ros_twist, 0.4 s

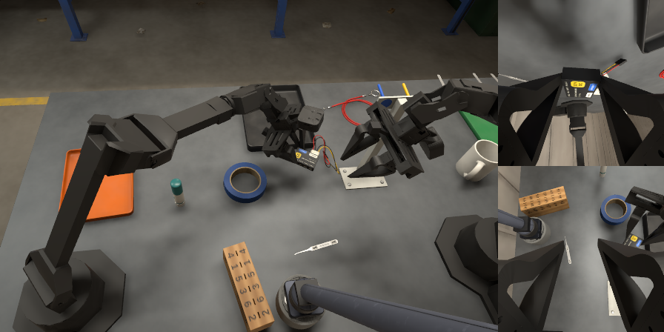R 187 -97 243, -4 57 -82, 100 3 -2, 40. L 332 -54 93, -23 -53 -82, 83 -55 12, 39. Camera -139 172 734, 57 -12 -82, -12 -99 6

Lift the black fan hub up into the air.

right_twist: {linear: {x: 0.051, y: 0.073, z: -0.035}, angular: {x: -0.01, y: -0.37, z: 0.23}}
right_gripper: {position: 0.040}
left_twist: {linear: {x: -0.056, y: 0.110, z: 0.080}, angular: {x: -0.26, y: -0.46, z: -1.00}}
left_gripper: {position: 0.029}
